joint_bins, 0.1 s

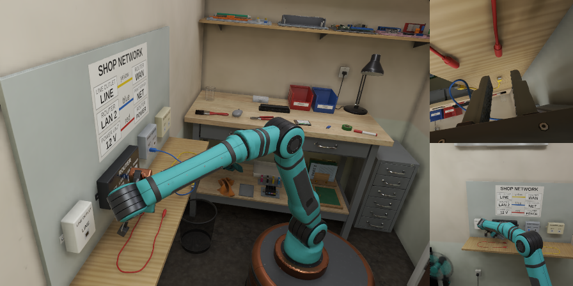R joints -40 24 79 -44 105 125, 719 364 62, 12 -77 -62, 99 11 5, 25. Camera 412 1151 713, 9 -89 -44, -99 -13 7

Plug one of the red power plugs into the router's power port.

128 128 128 128 128 128 58
